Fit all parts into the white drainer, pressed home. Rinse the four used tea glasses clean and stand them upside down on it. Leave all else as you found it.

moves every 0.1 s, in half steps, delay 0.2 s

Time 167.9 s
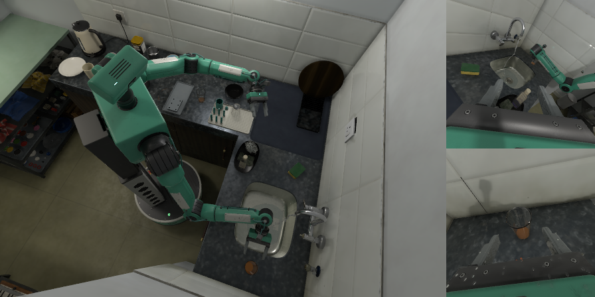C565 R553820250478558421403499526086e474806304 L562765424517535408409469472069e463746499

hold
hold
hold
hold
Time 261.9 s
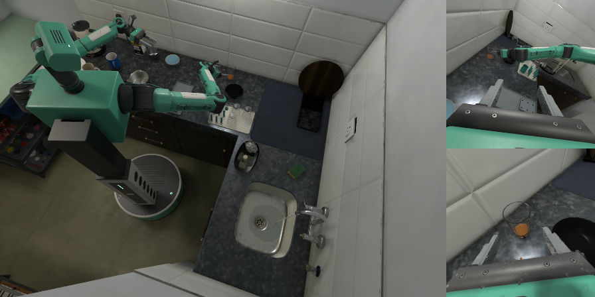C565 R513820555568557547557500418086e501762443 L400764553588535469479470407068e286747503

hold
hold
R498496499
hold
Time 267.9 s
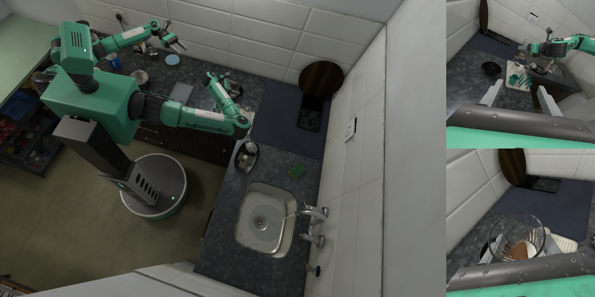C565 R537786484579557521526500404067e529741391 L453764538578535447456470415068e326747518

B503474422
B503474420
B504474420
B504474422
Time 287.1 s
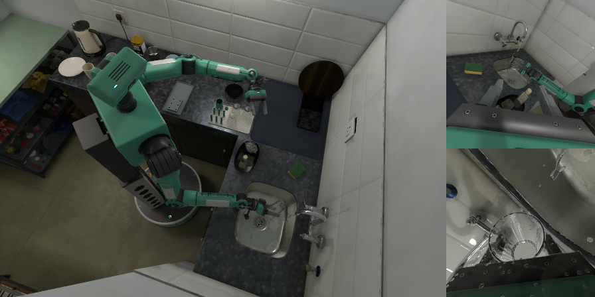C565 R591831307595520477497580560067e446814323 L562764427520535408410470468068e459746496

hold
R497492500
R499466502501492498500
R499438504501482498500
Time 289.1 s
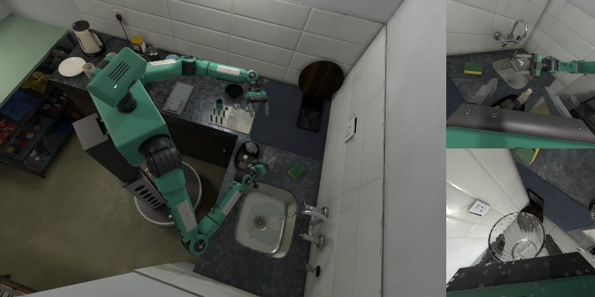C565 R577790376573520566449580532067e479781265 L562766424520535409410470468091e459747495

R477468585500472500500 L498518480
R481474563501478498500
R489482535 L496496502
R495490512
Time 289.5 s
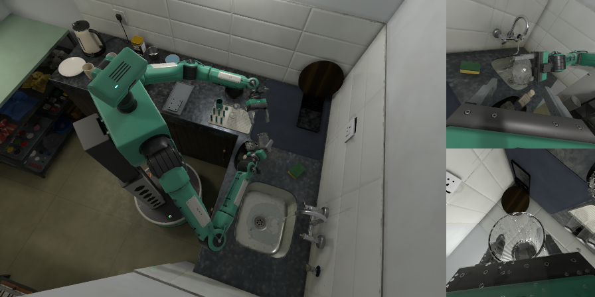C565 R572784396556520580443580520067e498772268 L563772418520535408410470469091e461751491

hold
hold
hold
hold
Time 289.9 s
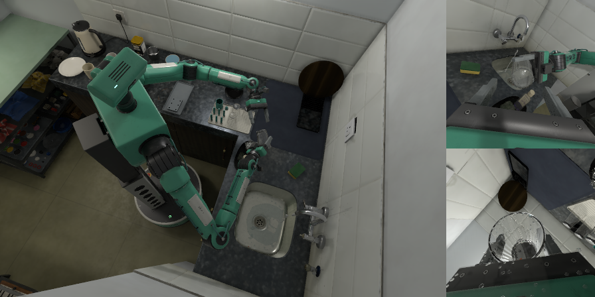C565 R571783399554520582443580518067e502770270 L563772418520535408410470468091e461751491

hold
hold
hold
hold
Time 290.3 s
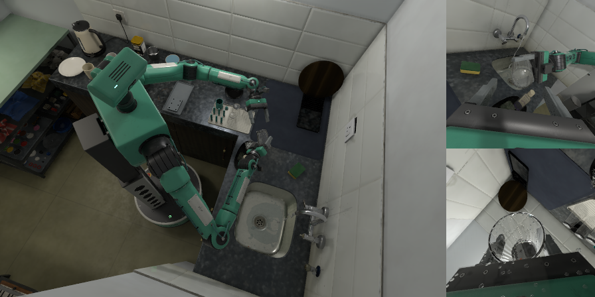C565 R571783399554520582443580518067e502770270 L563772418520535408410470468091e461751491

hold
hold
hold
hold
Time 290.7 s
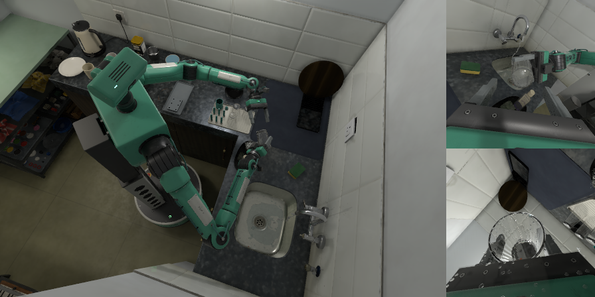C565 R571782399554520582443580518067e502770270 L563772418520535409410470468091e461751491

hold
hold
hold
hold
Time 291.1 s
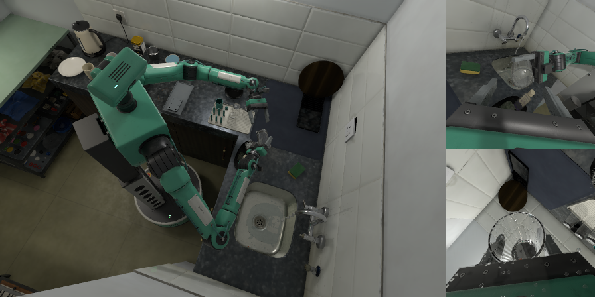C565 R571782399554520582443580518067e502770270 L563772418520535409410470468091e461751491

hold
hold
hold
hold
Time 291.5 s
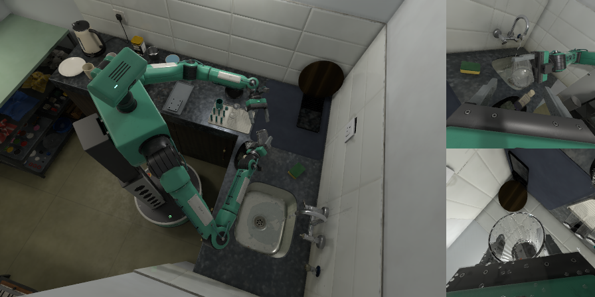C565 R571782399554520582443580518067e502770270 L563772418520535408410470468091e461751491

hold
hold
hold
hold
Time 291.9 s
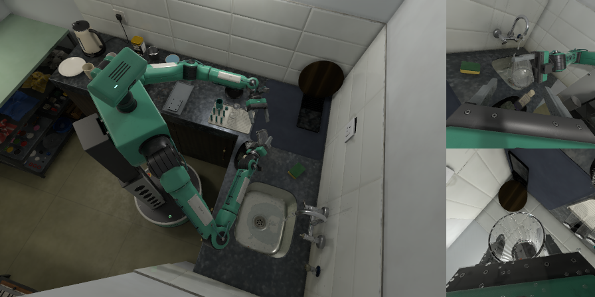C565 R571782399554520582443580518067e502770270 L563772418520535408410470468091e461751491

hold
hold
hold
hold
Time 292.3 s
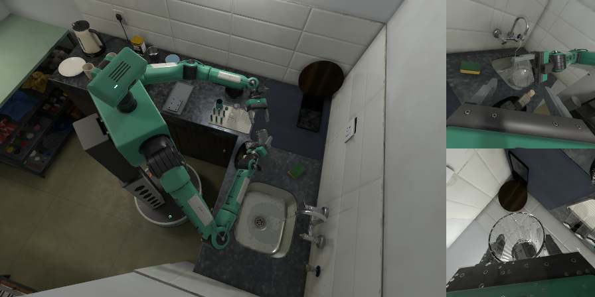C565 R571782399554520582443580518067e502770270 L563772418520535408410470468091e461751491

hold
hold
hold
hold
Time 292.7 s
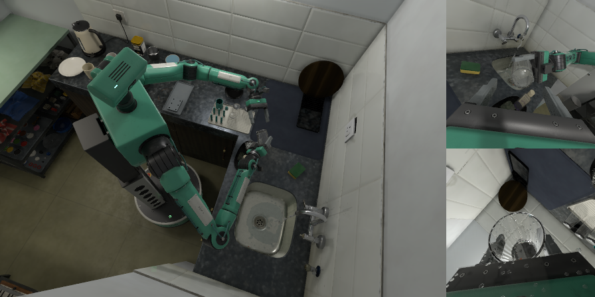C565 R571782399554520582443580518067e502770270 L563772418520535408410470468091e461751491

hold
hold
hold
hold
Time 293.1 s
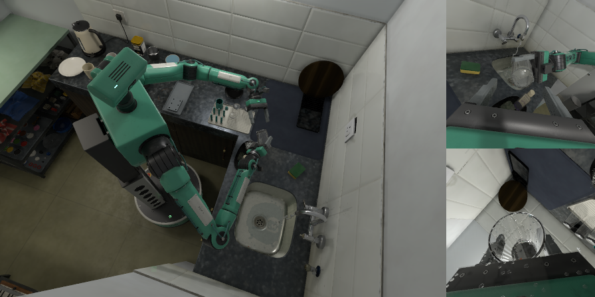C565 R571782399554520582443580518067e502770270 L563772418520535408410470468091e461751491

hold
hold
hold
hold
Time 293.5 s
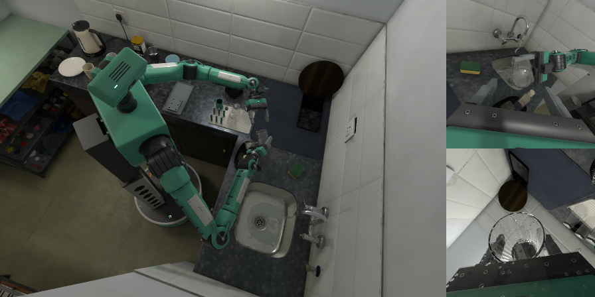C565 R571782399554520582443580518067e502770270 L563772418520535408410470468091e461751491

hold
hold
hold
hold
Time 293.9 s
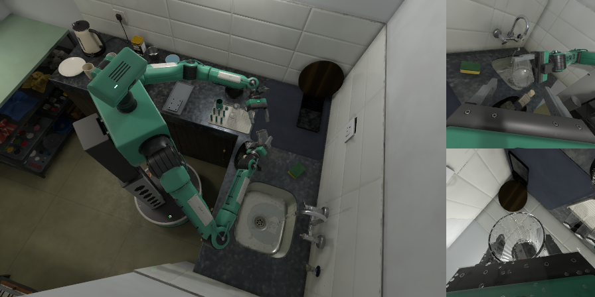C565 R571782399554520582443580518067e502770270 L563772418520535408410470468091e461751491

hold
hold
hold
hold
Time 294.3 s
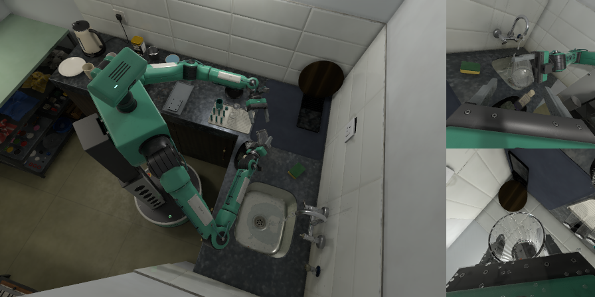C565 R571782399554520582443580518067e502770270 L563772418520535408410470468091e461751491

hold
hold
hold
hold
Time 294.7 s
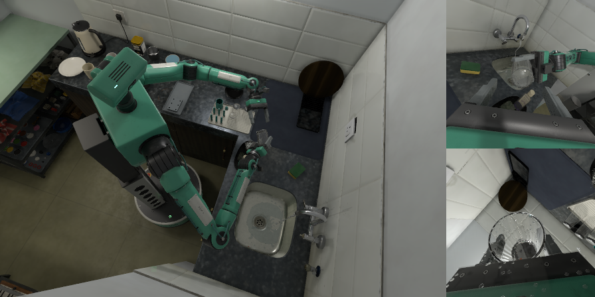C565 R571782399554520582443580518067e502770270 L563772418520535408410470468091e461751491

hold
hold
hold
hold
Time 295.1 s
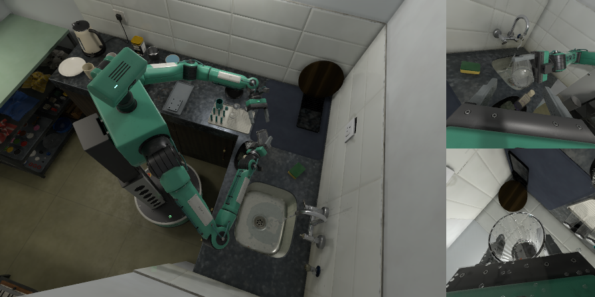C565 R571782399554520582443580518067e502770270 L563772418520535408410470468091e461751491

hold
hold
hold
hold
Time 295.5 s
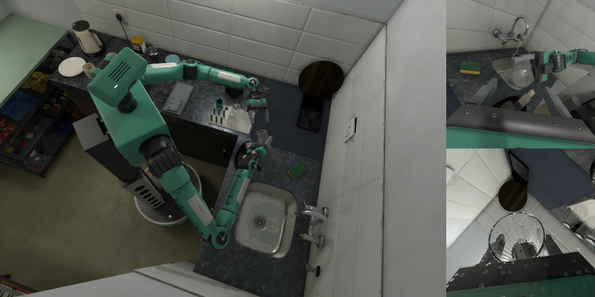C565 R571782399554520582443580518067e502770270 L563772418520535408410470468091e461751491

hold
hold
hold
hold
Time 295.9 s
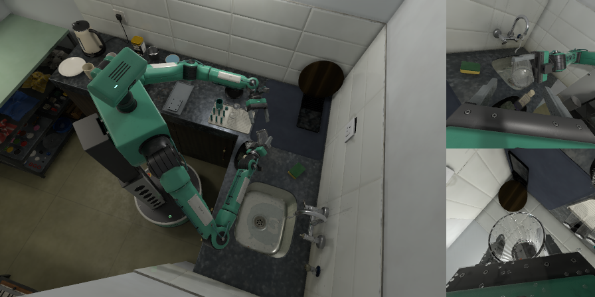C565 R571782399554520582443580518067e502770270 L563772418520535408410470468091e461751491

hold
hold
hold
hold
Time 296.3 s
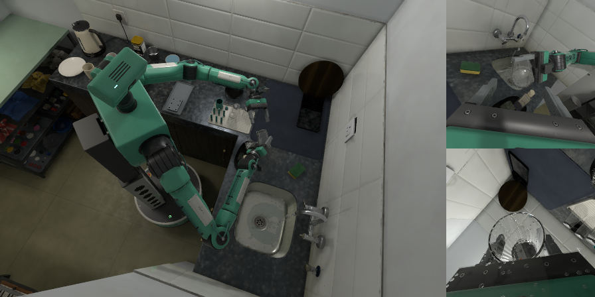C565 R571782399554520582443580518067e502770270 L563772418520535408410470468091e461751491

hold
hold
hold
hold
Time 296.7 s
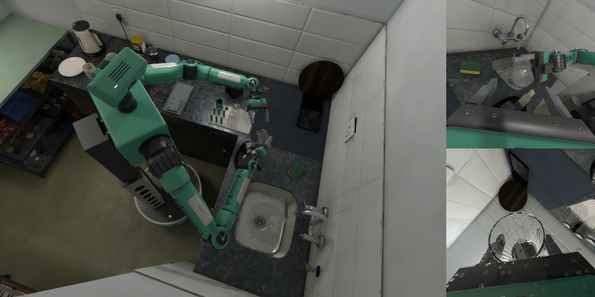C565 R571782399554520582443580518067e502770270 L563772418520535408410470468091e461751491

hold
hold
hold
hold
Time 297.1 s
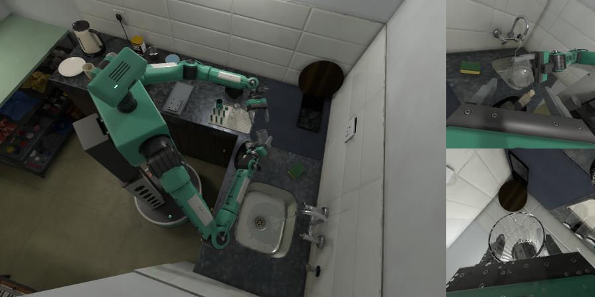C565 R571782399554520582443580518067e502770270 L563772418520535408410470468091e461751491

hold
hold
hold
hold
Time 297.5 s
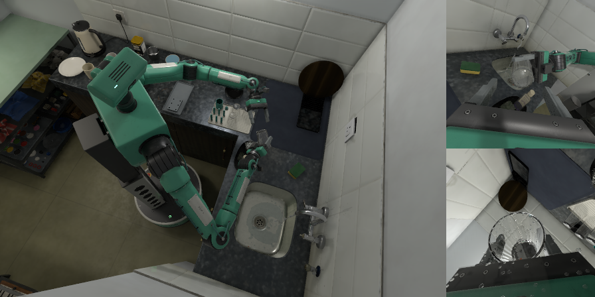C565 R571782399554520582443580518067e502770270 L563772418520535408410470468091e461751491

hold
hold
hold
hold
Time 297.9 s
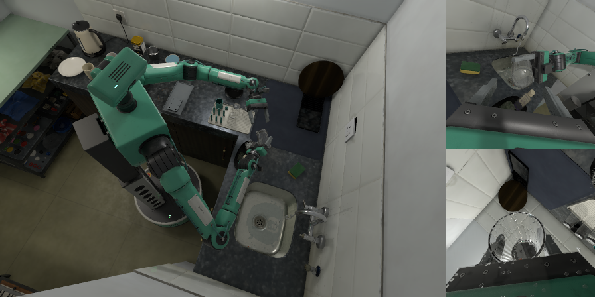C565 R571782399554520582443580518067e502770270 L563772418520535408410470468091e461751491

hold
hold
hold
hold
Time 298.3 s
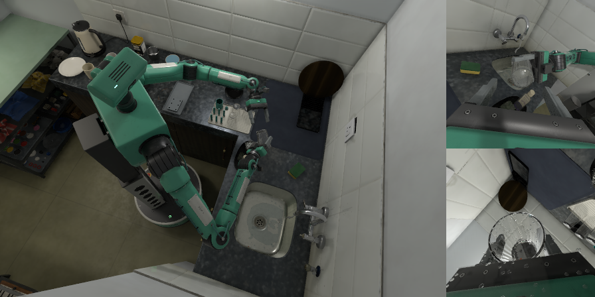C565 R571782399554520582443580518067e502770270 L563772418520535408410470468091e461751491

hold
hold
hold
hold
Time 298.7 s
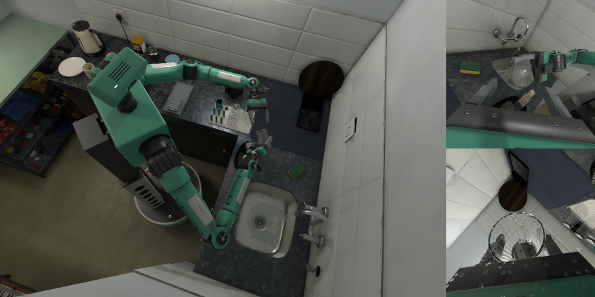C565 R571782399554520582443580518067e502770270 L563772418520535408410470468091e461751491

hold
hold
hold
hold
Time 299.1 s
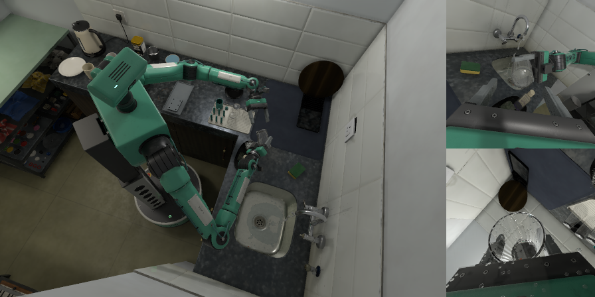C565 R571782399554520582443580518067e502770270 L563772418520535408410470468091e461751491

hold
hold
hold
hold
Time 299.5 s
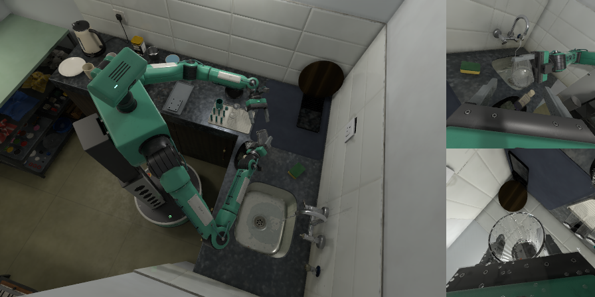C565 R571782399554520582443580518067e502770270 L563772418520535408410470468091e461751491

hold
hold
hold
hold
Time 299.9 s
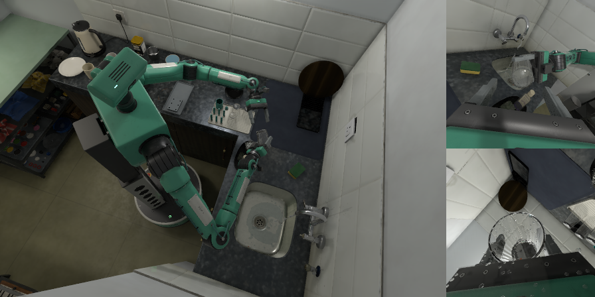C565 R571782399554520582443580518067e502770270 L563772418520535408410470468091e461751491

hold
hold
hold
hold
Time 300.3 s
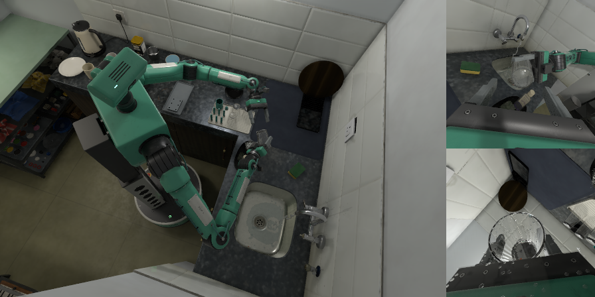C565 R571782399554520582443580518067e502770270 L563772418520535408410470468091e461751491

hold
hold
hold
hold
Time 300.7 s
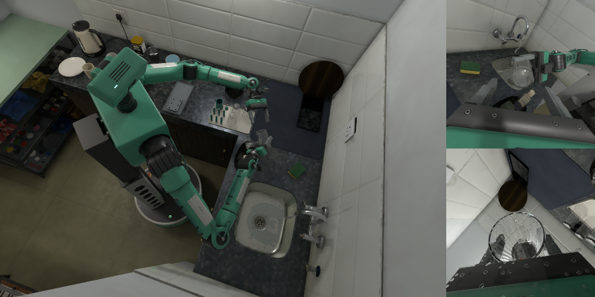C565 R571782399554520582443580518067e502770270 L563772418520535408410470468091e461751491

hold
hold
hold
hold
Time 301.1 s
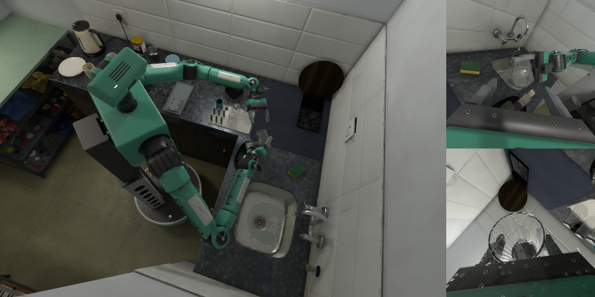C565 R571782399554520582443580518067e502770270 L563772418520535408410470468091e461751491

hold
hold
hold
hold
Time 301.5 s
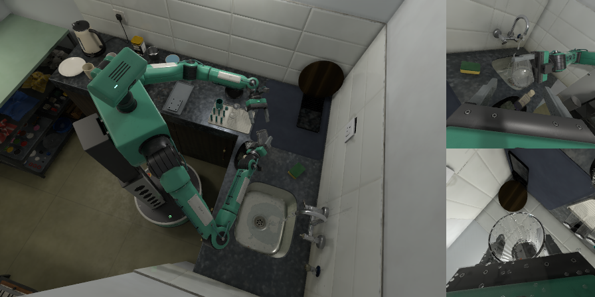C565 R571782399554520582443580518067e502770270 L563772418520535408410470468091e461751491

hold
hold
L501502474
L506508447
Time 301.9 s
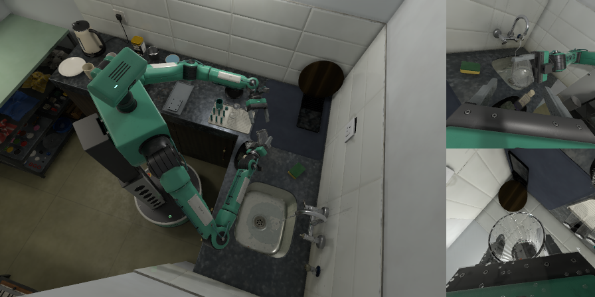C565 R571782399554520582443580518067e502770270 L563772418520535408410470468091e461751491

L510516433
L510520433
L508518441
L505514457
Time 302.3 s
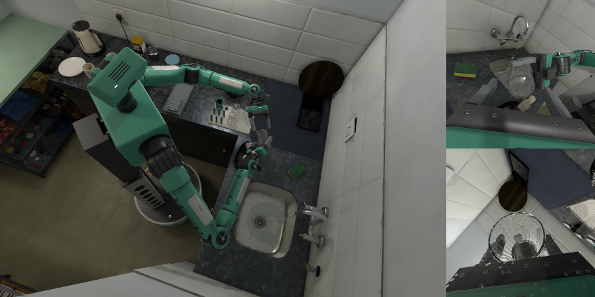C565 R571782399554520582443580519067e502770270 L565775407520535408410470469091e464752485

L500508476
L498502493
hold
L496496502500500500460
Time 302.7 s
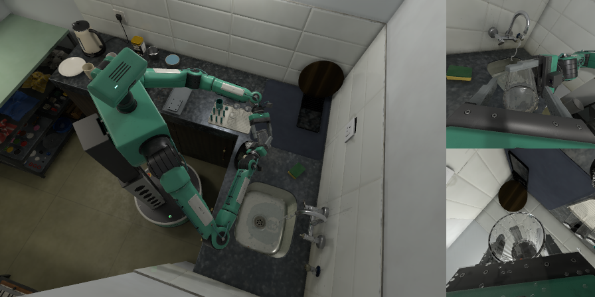C565 R571782399554520582443580519067e502770270 L567778399520535408410470468091e467753478

L494496500500500500460
L496496499500500500460
L497498500501500498460
L497498500501500498490
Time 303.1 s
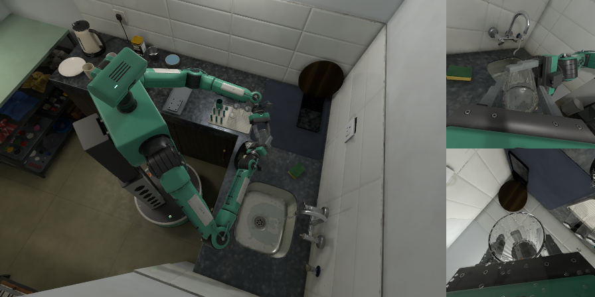C565 R571782399554520582443580519067e502770270 L567778399520535408410469469062e467753478

L496498502500500500490
R494496500 L496498502500500500490
hold
L497498500
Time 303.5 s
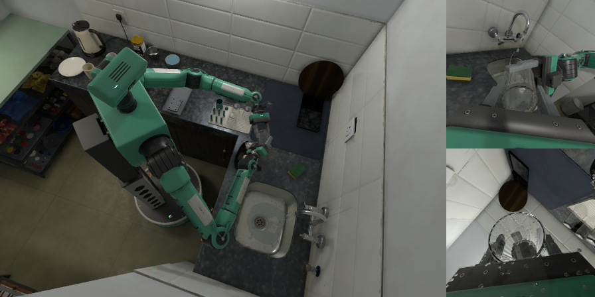C565 R571783399554520582443580519067e502770270 L567778399520535408410469469061e467753478

hold
hold
hold
hold
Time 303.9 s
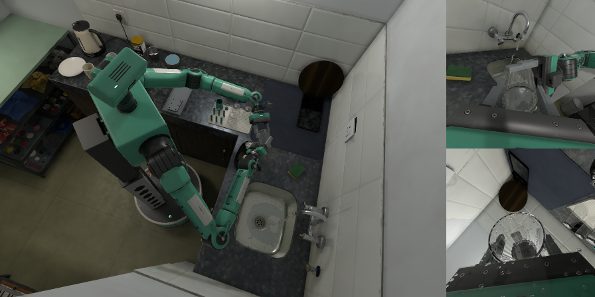C565 R571783399554520582443580519067e502770270 L567778399520535408410469469061e467753477

hold
hold
hold
R494496500498498499528
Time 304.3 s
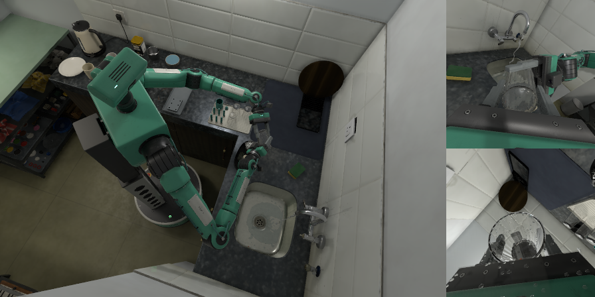C565 R571783399554520582443580519067e502770270 L567778399520535408410469469061e467753477

hold
hold
hold
hold
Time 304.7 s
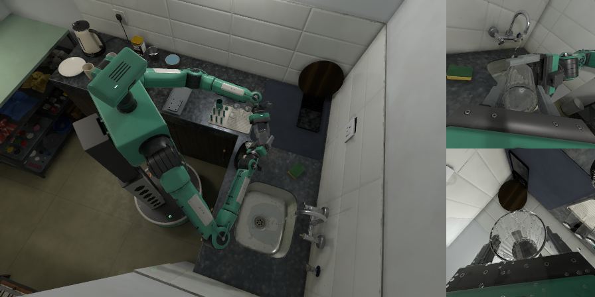C565 R571782399553520582443580518095e503769270 L567778399520535409410470468061e467753478

hold
R492496494 L494490508
R478492473 L491478526
R469488447497502500500 L485470548503500500500
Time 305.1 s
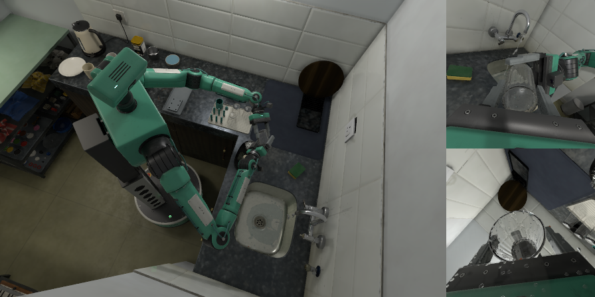C565 R571782399553520582443580518095e503769270 L567778399520535409410470468061e467753477

R468490423492508501500 L477470570511500502500
R487498410483518499500 L474484580525502505500
R524516410473532498500 L473514577540502508500
R554530409463540497500 L476536571552502510500
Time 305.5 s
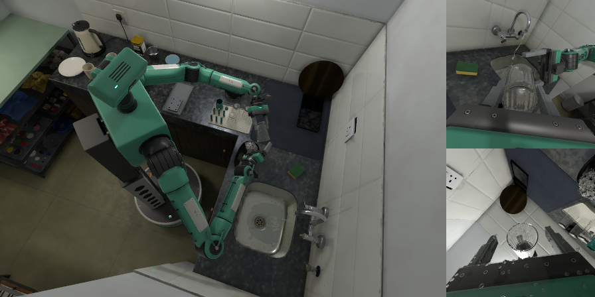C565 R566781386557524579443581516095e496763260 L564773411520542411410471466061e464749486

R566534407459544496500 L476546571556502511500
R566532407459546496500 L477544573556500511500
R565530406459546496500 L474542573556500511500
R561528407459546496460 L472538573553502511500
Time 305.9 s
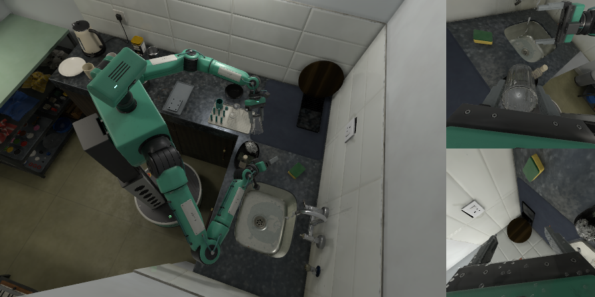C565 R578787366577540550449586509095e492759256 L559782427514574434412479457061e464736495

R559530406459546496460 L472538573553502511500
R558528408460546497460 L473540574555500510500
R558526405459546499471 L473540574556500511500
R558526408460544497500 L477542564549502510500e519472472
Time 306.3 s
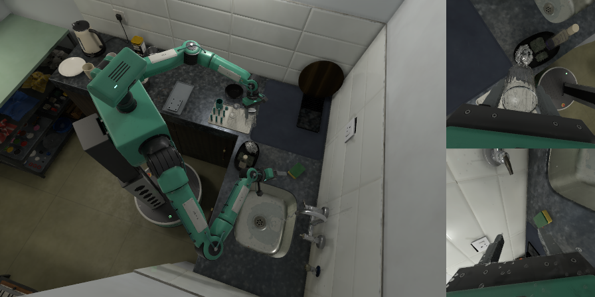C565 R591794346588547509453588499059e495762260 L554791443506595470413490451061e465724496

R562530416466538497500 L485546540529502506500
R563530433474528499500 L490542518513500503500
R558526457487514500500 L495522506
R542518475
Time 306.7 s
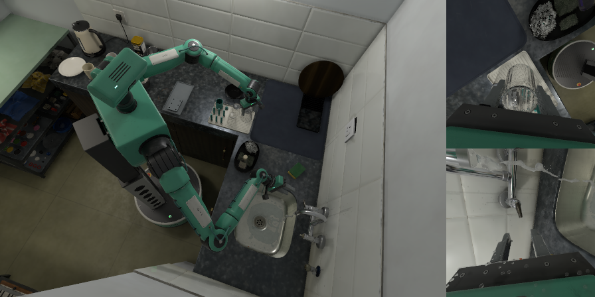C565 R605801326585543471452587489040e500770268 L550801455500600499413499451061e468719492

R519508490
hold
hold
hold
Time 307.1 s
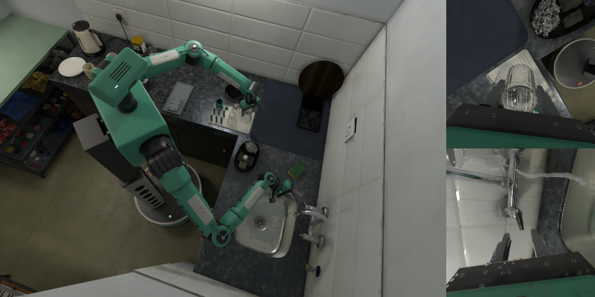C565 R613805322584542466452587488040e503772272 L550803455500600500413500450061e468720491

L497498500
hold
L496498499
hold
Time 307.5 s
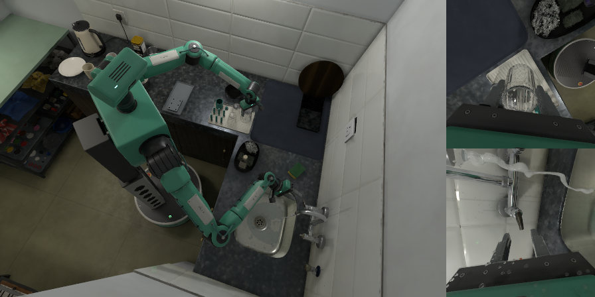C565 R613805322584542466452587488040e503772273 L550803455500600500413500450061e468720491

L496498499
hold
hold
L497496500
